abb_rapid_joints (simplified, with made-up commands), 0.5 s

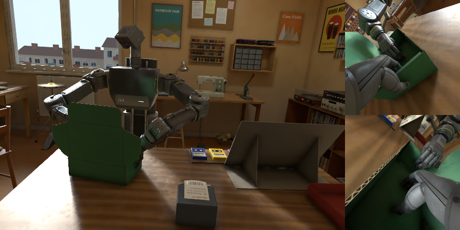R joints 65 29 -77 84 86 -55 -32, 537 -22 14, 0 1 -100, 19 98 1, 57, tips 11 4 104, 17 74 105, 3 75 105, -11 77 102, -23 78 91. L joints 76 38 -88 74 118 -60 -73, 564 120 44, 5 -6 -100, 8 99 -6, 18, tips 12 -25 103, 18 -55 105, 3 -56 105, -10 -56 102, -24 -53 92. Torso joints 650. Base. Camera 1424 346 494, -96 -8 -25, -10 99 6
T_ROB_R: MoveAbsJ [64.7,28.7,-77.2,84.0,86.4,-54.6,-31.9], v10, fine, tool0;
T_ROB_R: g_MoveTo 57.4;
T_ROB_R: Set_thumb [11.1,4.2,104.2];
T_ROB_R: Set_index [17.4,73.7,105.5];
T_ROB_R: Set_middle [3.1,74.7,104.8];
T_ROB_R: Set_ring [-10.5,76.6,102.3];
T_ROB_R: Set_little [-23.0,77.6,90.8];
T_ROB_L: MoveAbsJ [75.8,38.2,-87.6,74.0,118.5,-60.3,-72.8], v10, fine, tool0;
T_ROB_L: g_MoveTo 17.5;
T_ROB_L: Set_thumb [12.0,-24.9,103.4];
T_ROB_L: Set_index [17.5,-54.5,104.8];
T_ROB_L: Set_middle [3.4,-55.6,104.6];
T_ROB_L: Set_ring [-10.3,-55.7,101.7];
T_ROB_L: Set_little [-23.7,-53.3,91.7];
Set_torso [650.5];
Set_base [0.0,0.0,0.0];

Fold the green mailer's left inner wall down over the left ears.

T_ROB_R: MoveAbsJ [64.4,28.5,-77.4,83.4,86.3,-54.5,-32.2], v10, fine, tool0;
T_ROB_R: g_MoveTo 58.5;
T_ROB_R: Set_thumb [12.6,4.4,104.5];
T_ROB_R: Set_index [17.4,74.5,105.4];
T_ROB_R: Set_middle [3.2,74.9,104.9];
T_ROB_R: Set_ring [-10.6,76.6,102.4];
T_ROB_R: Set_little [-22.9,76.7,90.7];
T_ROB_L: MoveAbsJ [74.5,38.6,-86.2,72.7,120.1,-61.0,-75.1], v20, fine, tool0;
T_ROB_L: g_MoveTo 1.4;
T_ROB_L: Set_thumb [15.0,-51.4,92.5];
T_ROB_L: Set_index [17.0,-40.0,99.8];
T_ROB_L: Set_middle [3.9,-48.1,102.1];
T_ROB_L: Set_ring [-10.2,-53.6,101.2];
T_ROB_L: Set_little [-22.7,-51.3,91.7];
Set_torso [649.6];
Set_base [-0.1,0.0,0.0];
